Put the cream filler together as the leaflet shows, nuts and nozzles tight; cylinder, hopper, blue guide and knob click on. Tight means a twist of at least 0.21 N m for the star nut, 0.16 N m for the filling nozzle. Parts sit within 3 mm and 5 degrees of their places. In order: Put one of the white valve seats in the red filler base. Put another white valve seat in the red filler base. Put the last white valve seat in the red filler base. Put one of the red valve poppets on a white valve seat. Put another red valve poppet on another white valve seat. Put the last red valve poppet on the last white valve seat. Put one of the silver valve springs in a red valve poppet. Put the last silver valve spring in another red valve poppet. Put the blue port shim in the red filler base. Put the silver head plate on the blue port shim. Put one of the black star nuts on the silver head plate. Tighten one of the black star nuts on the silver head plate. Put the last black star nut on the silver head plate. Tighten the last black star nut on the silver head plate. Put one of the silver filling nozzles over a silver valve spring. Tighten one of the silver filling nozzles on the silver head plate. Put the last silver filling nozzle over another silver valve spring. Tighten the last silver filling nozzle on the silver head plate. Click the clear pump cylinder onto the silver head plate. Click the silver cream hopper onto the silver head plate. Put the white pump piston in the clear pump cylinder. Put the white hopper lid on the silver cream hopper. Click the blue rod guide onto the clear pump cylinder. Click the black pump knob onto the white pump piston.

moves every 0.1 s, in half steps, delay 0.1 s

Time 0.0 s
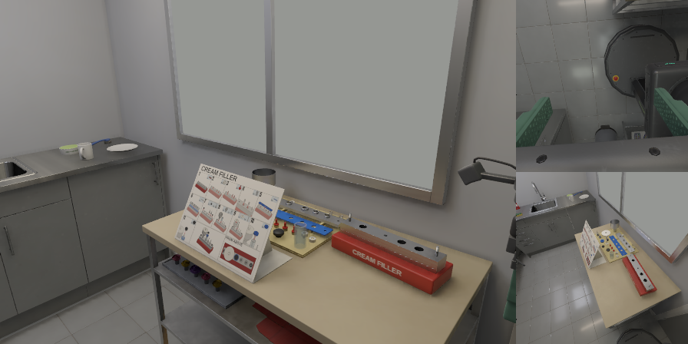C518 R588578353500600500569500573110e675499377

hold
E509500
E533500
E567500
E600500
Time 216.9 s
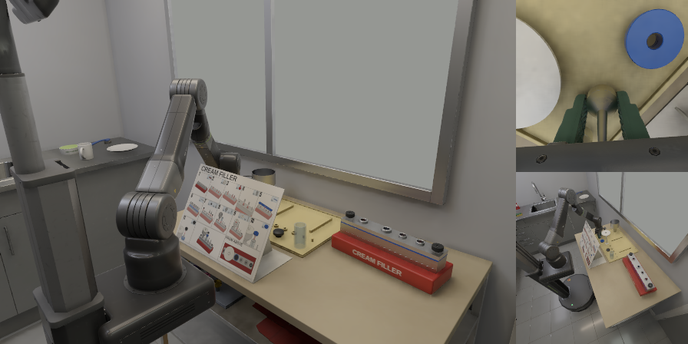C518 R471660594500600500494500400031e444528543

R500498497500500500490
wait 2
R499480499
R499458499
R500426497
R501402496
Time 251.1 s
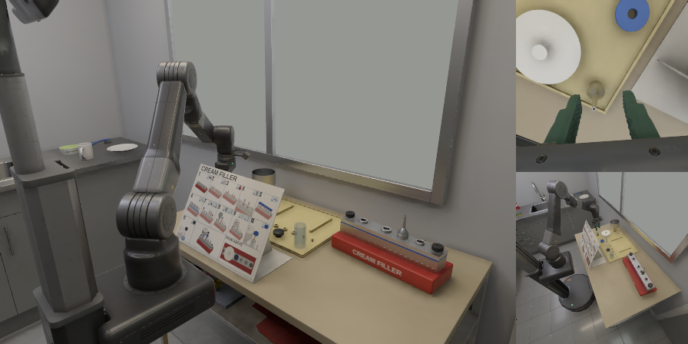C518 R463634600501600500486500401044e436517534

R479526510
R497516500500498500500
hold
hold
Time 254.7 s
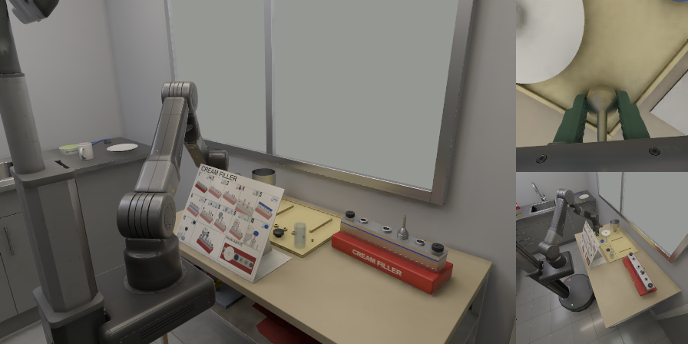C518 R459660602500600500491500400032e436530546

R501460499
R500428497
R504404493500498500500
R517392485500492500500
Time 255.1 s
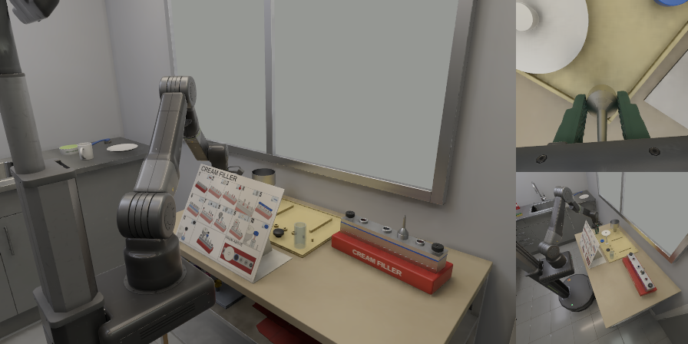C518 R459647602501600500492500400032e436523540

R532398475500484500500
R551414461500476500500
R568432449499466501500
R582456440499460501500
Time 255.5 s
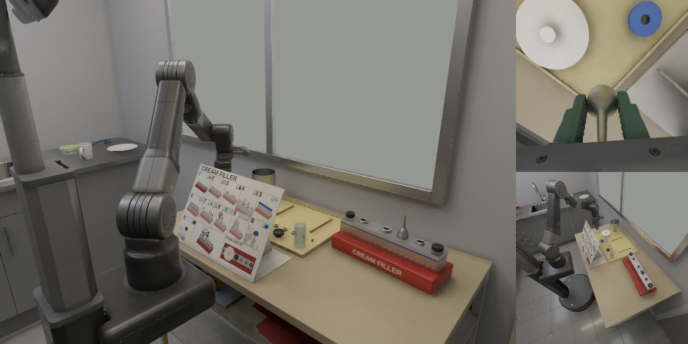C518 R469628595500600500510500400032e440512528

R589474436500458500500
R592484433499456499500
R592486433499454499500
R592486433499454499500
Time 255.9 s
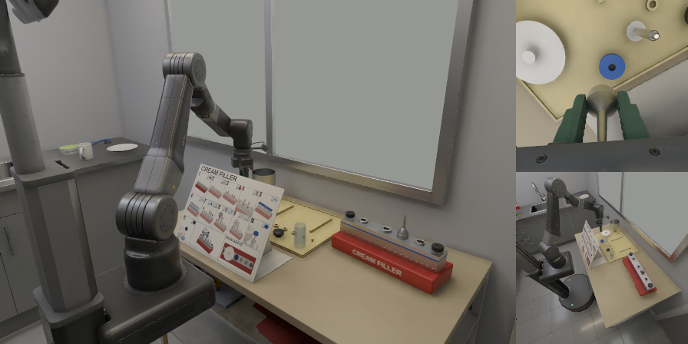C518 R489624581500600500541500409032e449508520

R590486434500456500500
R590488434500456500500
R592488433500456497500
R592486433500454497500
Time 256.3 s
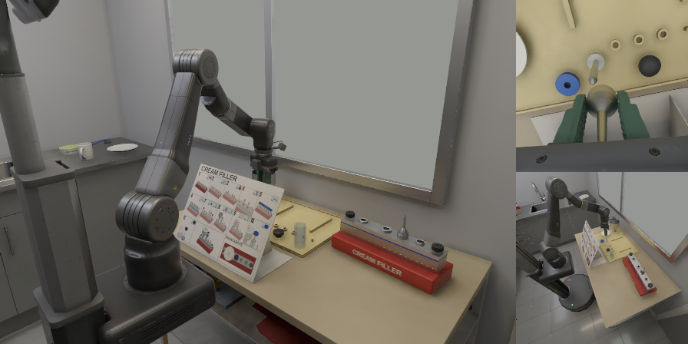C518 R509622567500600500568500427032e458506513

R590486434499454499500
R590488434500456500500
R590488434500456500500
R590488434499456499500
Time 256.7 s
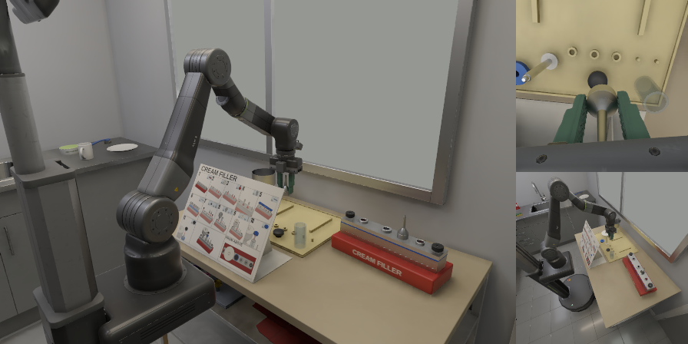C518 R528619553500600500589501454032e468507507

R590486434499454499500
R590488434499454499500
R590488434500456500500
R590488434500456500500
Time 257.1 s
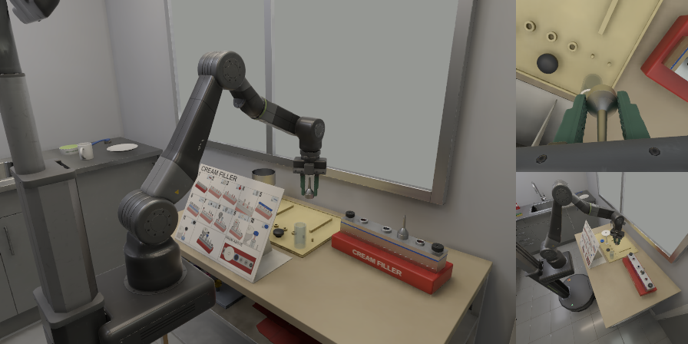C518 R548617539500600500599500485032e478509502

R590488434500454497500
R589488436500454497500
R589486436500456500500
R589486436500456500500
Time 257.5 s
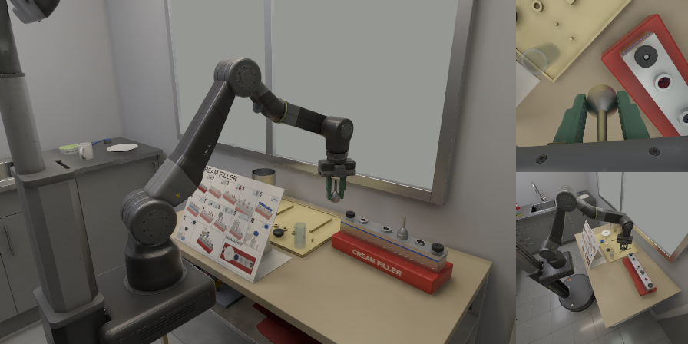C518 R568614525500600500598500519032e489514497

R589488436499454499500
R589488436500454497500
R589486436501456499500
R590486434500456500500
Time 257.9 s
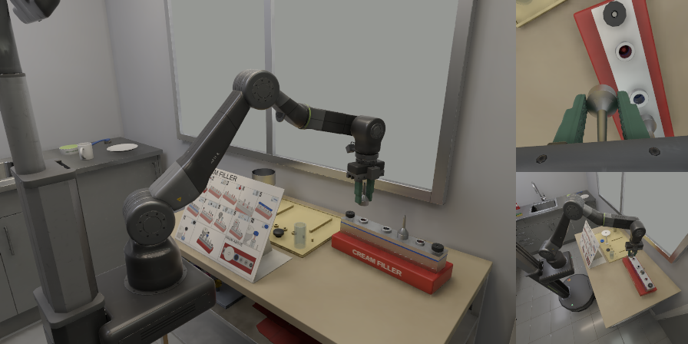C518 R587612511500600500587500550032e501523492

R589488436499456499500
R589492436499456499500
R588498437500456497500
R582522440500458500500
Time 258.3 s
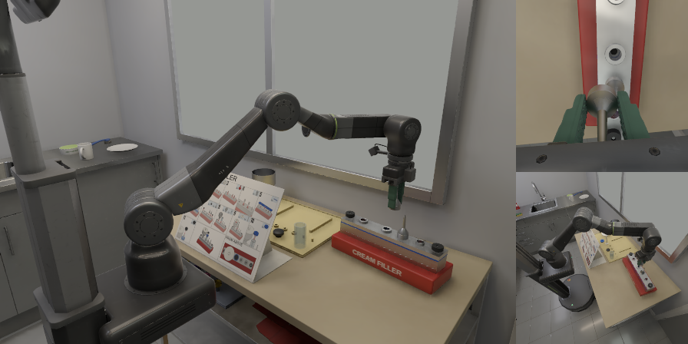C518 R607611497500600500566500576032e515538487

R572546447500462500500
R551572463500474500500
R528580479500484497500
R510566493
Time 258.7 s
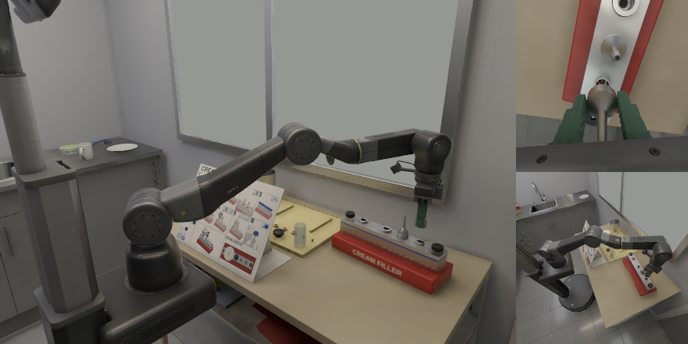C518 R619625489499600500548500588032e526558484

R500540497
R499518499
R497504500
hold
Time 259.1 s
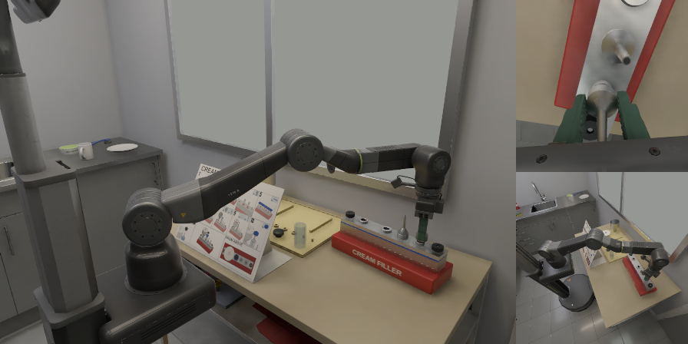C518 R620631489500600500548500588032e527560484

hold
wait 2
R496496502
R493496502
hold
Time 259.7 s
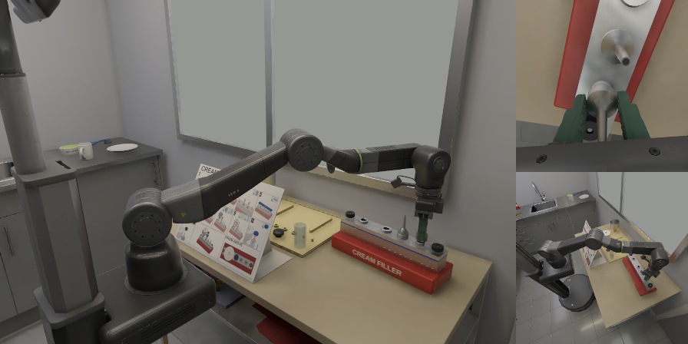C518 R619631489500600500548500588032e527559484

hold
hold
R497504500
R497508500
R497508500
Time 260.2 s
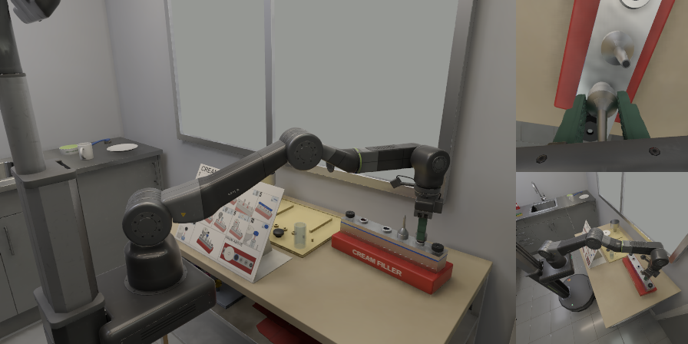C518 R619631489500600500548500588032e527560484

R494504500
R494502500
hold
hold
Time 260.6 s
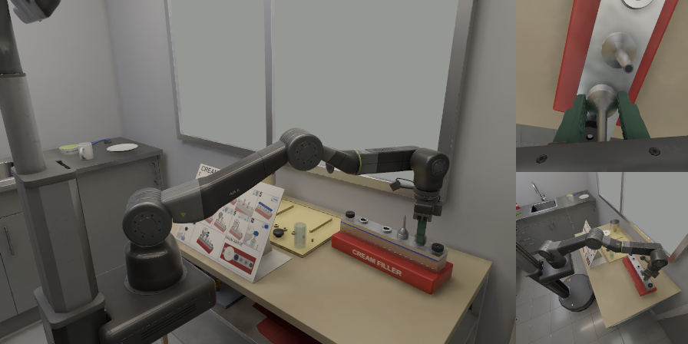C518 R619633489500600500548500588032e527559484

R497498497
R499498499
hold
R499496501
R497496503
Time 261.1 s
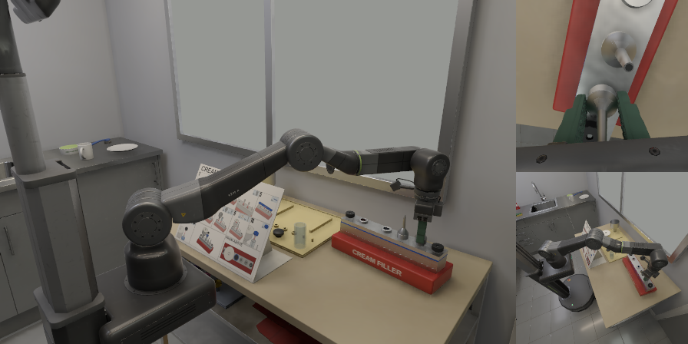C518 R619633489500600500548500588032e527560484

R494498503
hold
R496500499
R497502500
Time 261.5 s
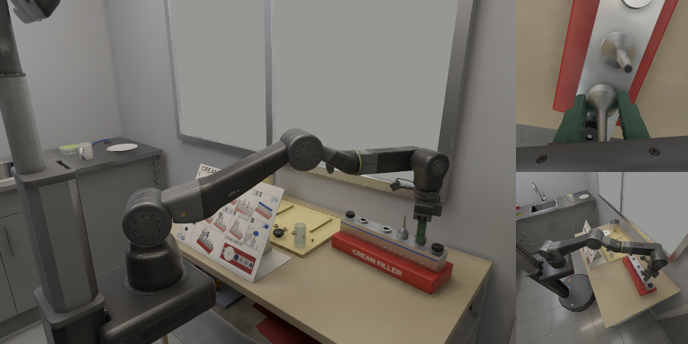C518 R619633489500600500548500588032e527560484

hold
R497500500
hold
hold
R497502500500526500500
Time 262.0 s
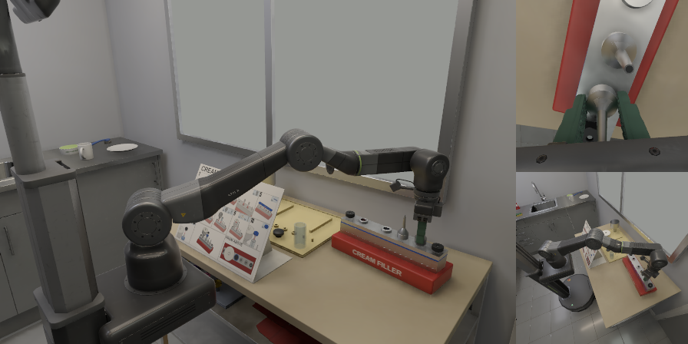C518 R619633489500600500548500588032e527560484

R497502500500556500500
R497502500500586500500
R497502500501608499500
R497502500501618499500
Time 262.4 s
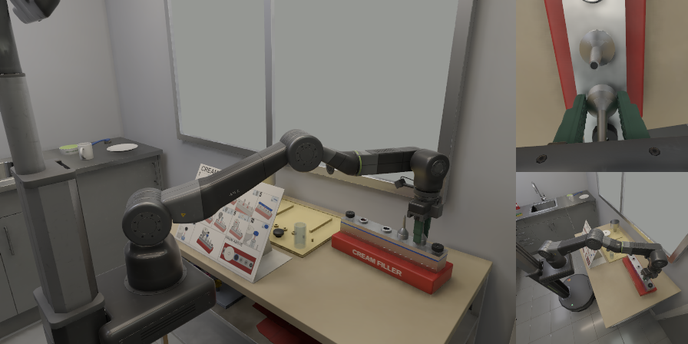C518 R619633489500600500588500547032e527560484

R497502500501620499500
R497502500501620499500
R497502500501620499500
R497500500501620499500
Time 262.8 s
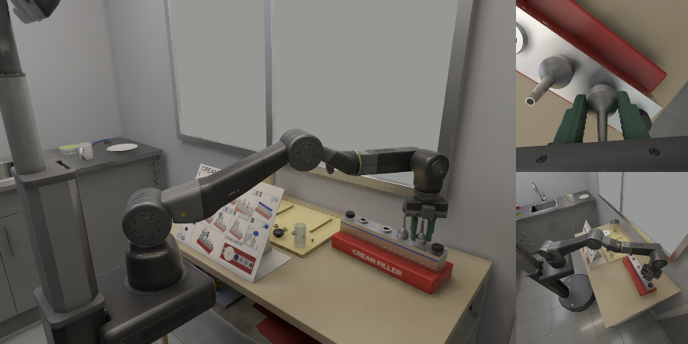C518 R619633489501600500593499463032e527560484

R496500499500620500500
R496500499500620500500
R494500500501620499500
R494500500501620499500
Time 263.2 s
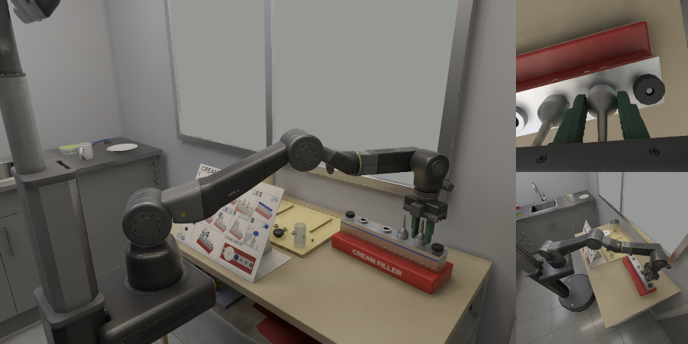C518 R619633489501600500530499405032e527559484

R494500500501620501500
R494500500501618501500
R494500500503618500500
R496500502501620499500
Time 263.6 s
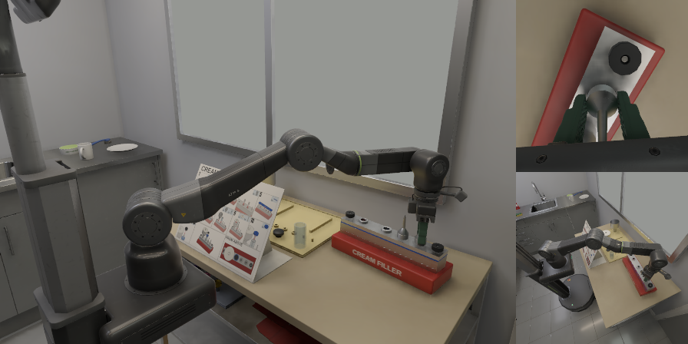C518 R619634489501600499446500416032e527560484

R496500502501620499500
R496500502501620499500
R496500502503618500500
R496500502501618499500
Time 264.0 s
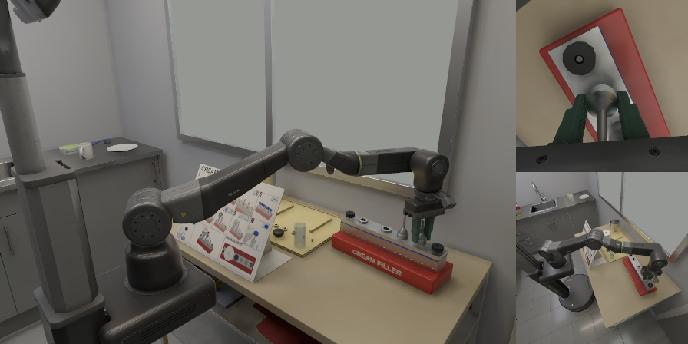C518 R619634489500600499401500488032e527560484

R496500502501614499500
R496500502501592499500
R497500503501564499500
R497500503500534500500
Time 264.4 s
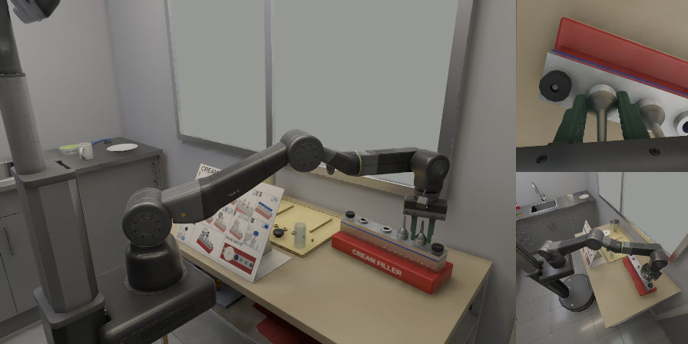C518 R619634489500600500415500553032e527560484

R497500503500512500500
hold
hold
R497500503500500500510
R497500503500500500507
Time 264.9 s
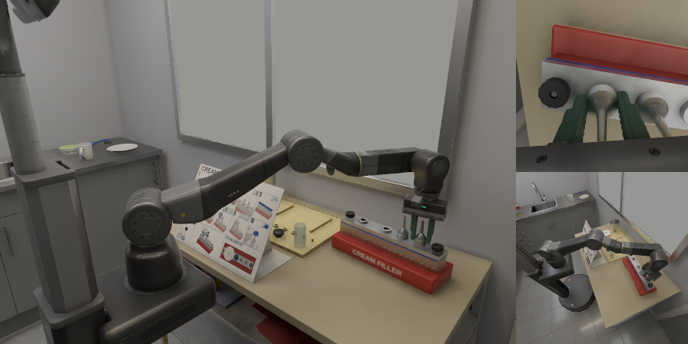C518 R619634489500600499418500558032e527561484

hold
R497500503501498499500
hold
hold
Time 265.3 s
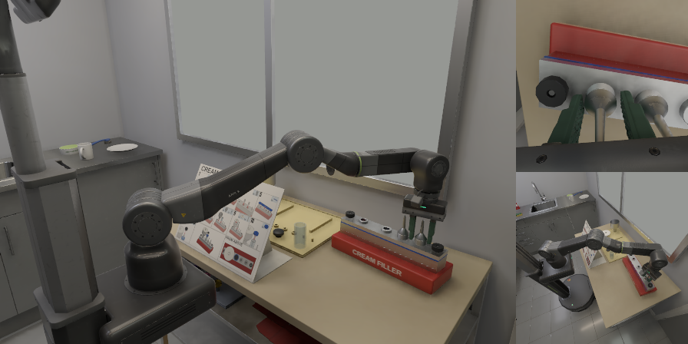C518 R619634489500600500418500558039e527561484

R497498497500486500500
R496498499500460500500
R497498500500430500500
R497496500499402499500
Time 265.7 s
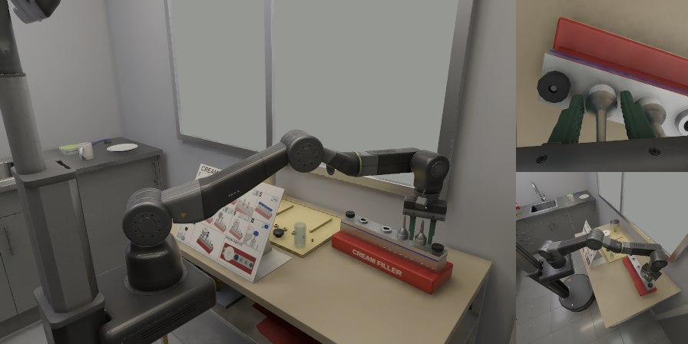C518 R619634489500600500405500532039e527561484

R497496500499386499500
R497496500500382500500
R497498500500382500500
R496498499500382500500
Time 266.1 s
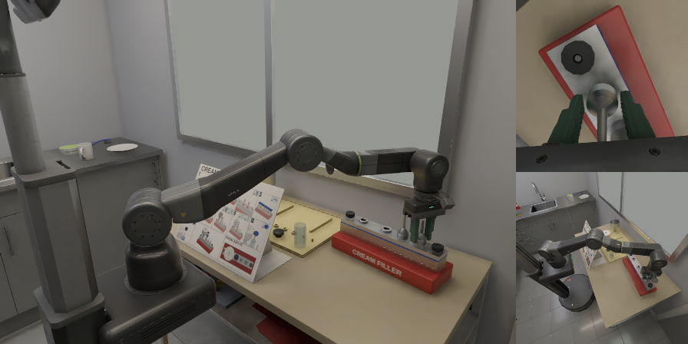C518 R619634489501600500413501450039e527560484

R496496499499382501500
R497496500499382501500
R496498502500382500500
R496498502500380500500
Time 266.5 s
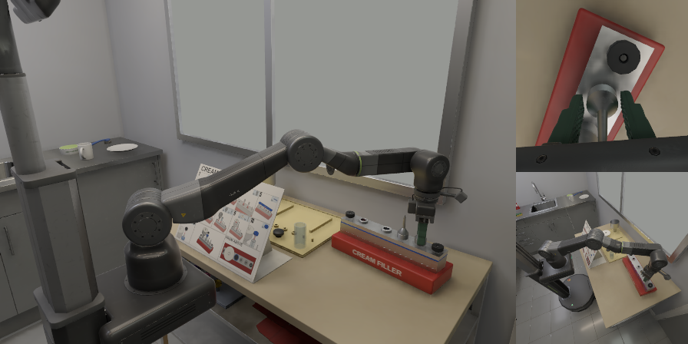C518 R619634489500600500483500401039e527560484

R497498500499380499500
R497498500500382500500
R497496500500382500500
R496498499500382500500
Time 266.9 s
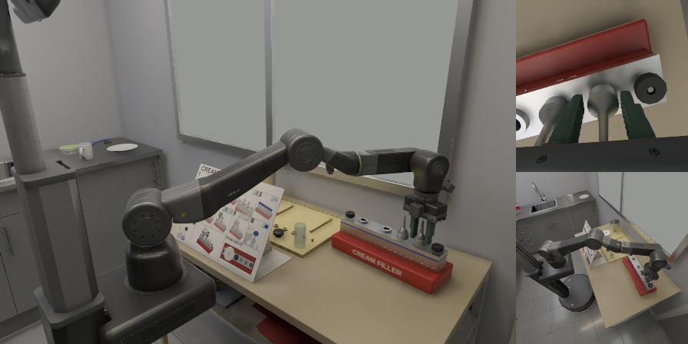C518 R619634489500600500565500424039e527560484

R497498500499382499500
R497496500499382499500
R497496500500382500500
R496498499500380500500
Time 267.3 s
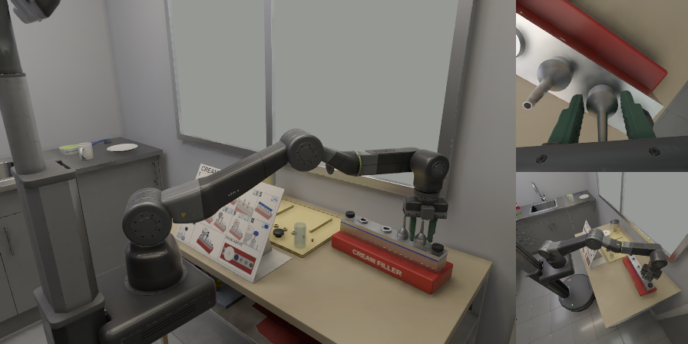C518 R619634489500600500600500501039e527560484

R496498499500382500500
R496496502499382499500
R497498500499396499500
R497498500500422500500
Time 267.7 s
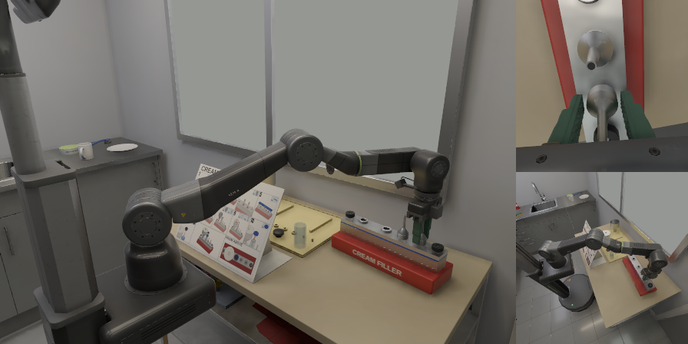C518 R619634489500600500566500575039e527560484

R497498500500452500461
R497498500500478500500
hold
hold
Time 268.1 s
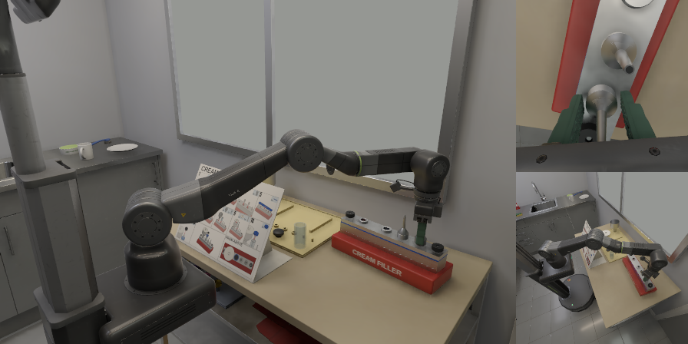C518 R619634489500600500547500588039e527560484

hold
hold
R497498500500514500500
R497498500500540500500
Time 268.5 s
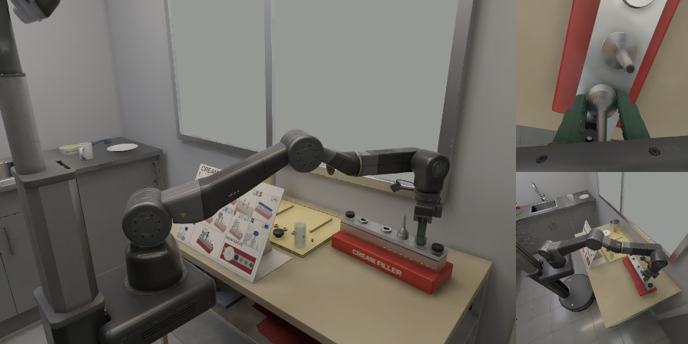C518 R619634489500600500551500586032e527561484

R497498500500570500500
R497498500500598500500
R497498500501614499500
R497498500501618499500
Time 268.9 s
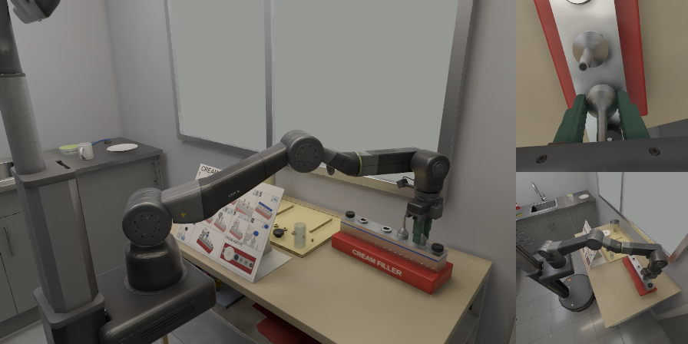C518 R619634489500600500593500537032e527560484

R497498500500618500500
R497498500500618500500
R497498500500618500500
R497498500500620500500
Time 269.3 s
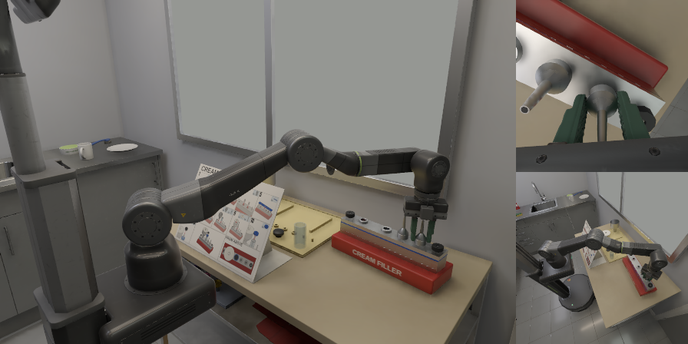C518 R619634489500600500588500452032e527560484

R496498502501620499500
R496498502500618500500
R496498502500618500500
R496498502500618500500
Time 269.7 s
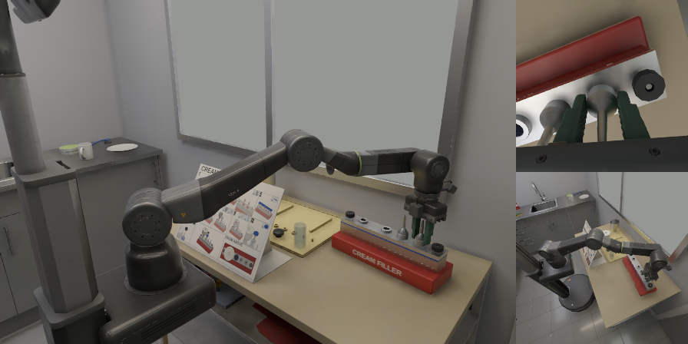C518 R619634489500600500519500402032e527560484

R496498502500620500500
R496498502500620500500
R496498502501618499500
R496498502501618499500
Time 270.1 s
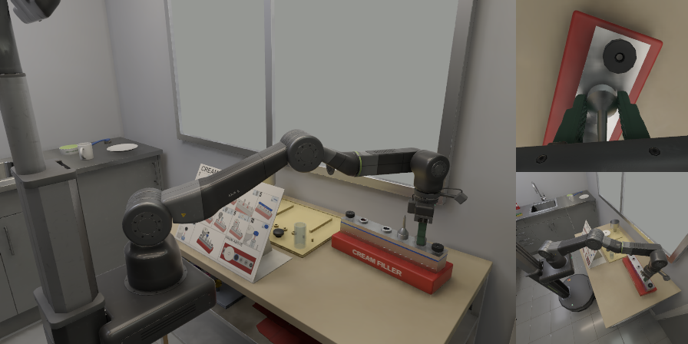C518 R619634489501600500437500423032e527560484

R496498502500618500500
R496498502501618499500
R496498502501618499500
R496498502501618499500
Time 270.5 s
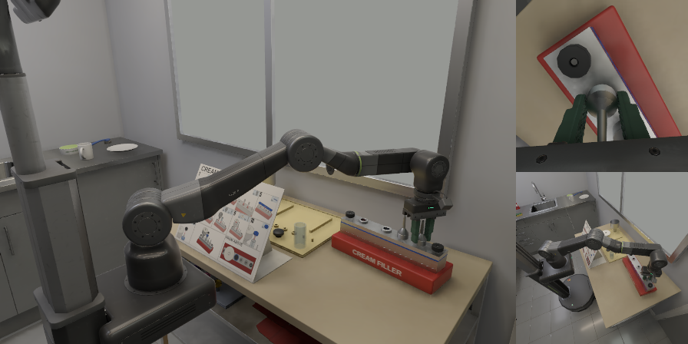C518 R619634489500600499400500499032e527560484

R496498502501604499500
R496498502501580499500
R496498502500550500500
R496498502500522500500
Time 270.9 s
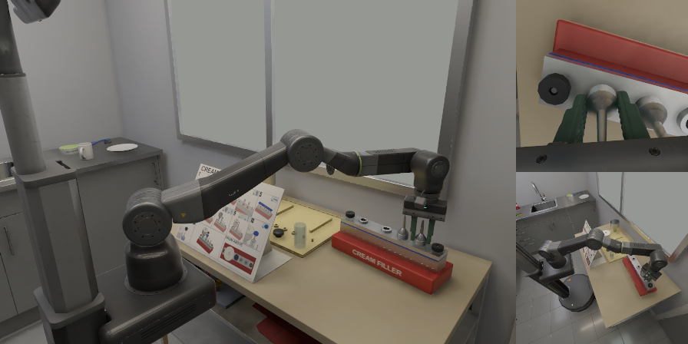C518 R619634489500600500417500556032e527560484

hold
hold
R496498502500498500510
R496498502500498500507
hold
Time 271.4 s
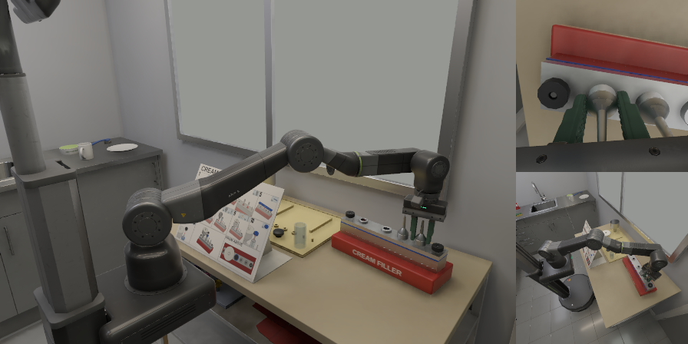C518 R619634489500600500418500558038e527561484

hold
R497498500500496500500
R499498499500474500500
R497498500500446500500
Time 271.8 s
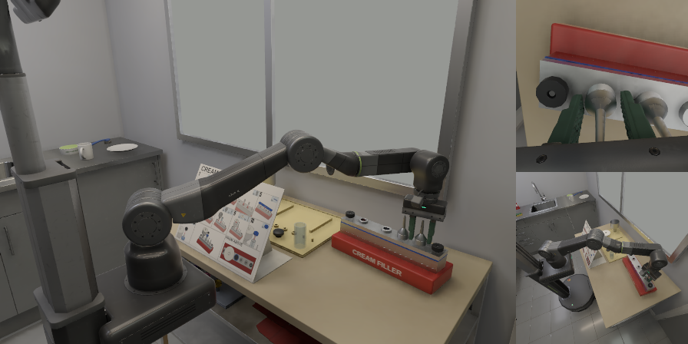C518 R619634489500600500414500551039e527561484

R497498500500414500500
R497498500500392500500
R496498499500384500500
R496498499500382500500
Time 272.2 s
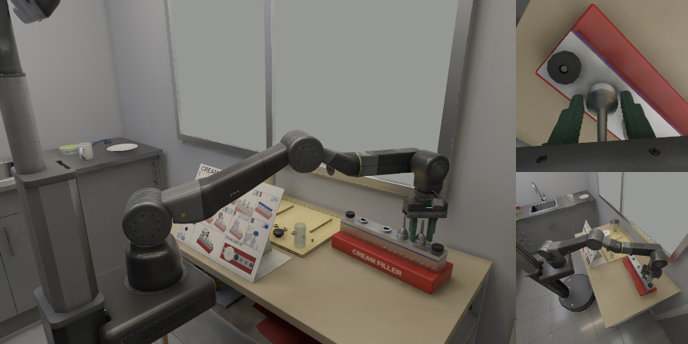C518 R619634489500600499402500481039e527561484

R497496500500382500500
R497496500500382500500
R497498500500382500500
R497498500500382500500
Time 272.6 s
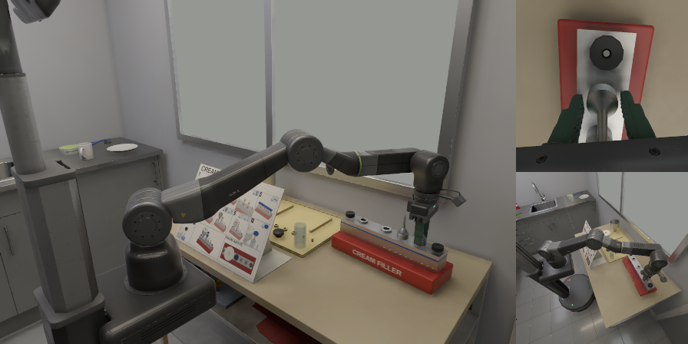C518 R619634489500600500452500412039e527560484

R497496500500380500500
R497496500500380500500
R497498500499382499500
R496498502499382499500
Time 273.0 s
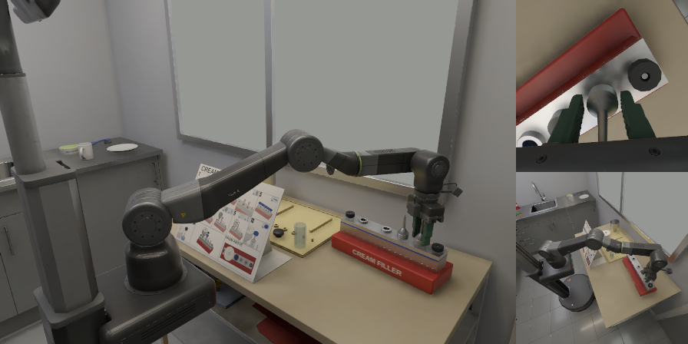C518 R619634489501600500537500407039e527560484

R494496500500382500500
R496496499500382500500
R497498500500382500500
R497498500500380500500
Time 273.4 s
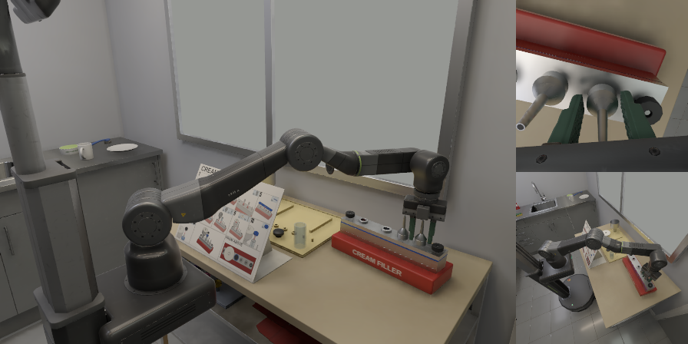C518 R619634489500600501595500469039e527560484

R497498500499380499500
R497498500499382499500
R496498502499382499500
R497498500500388500500
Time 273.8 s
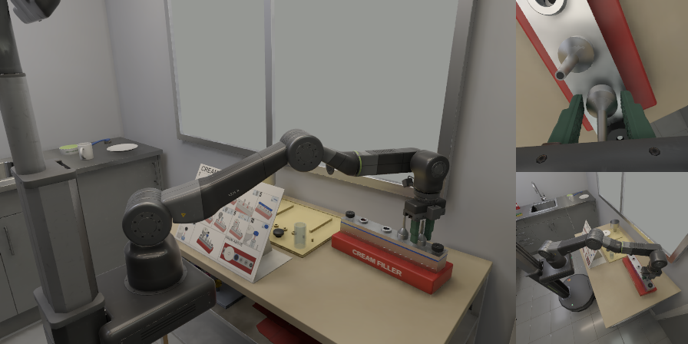C518 R619634489500600500584500553039e527560484

R497496500500410500500
R496498499500436500461
R496498499500464500500
hold
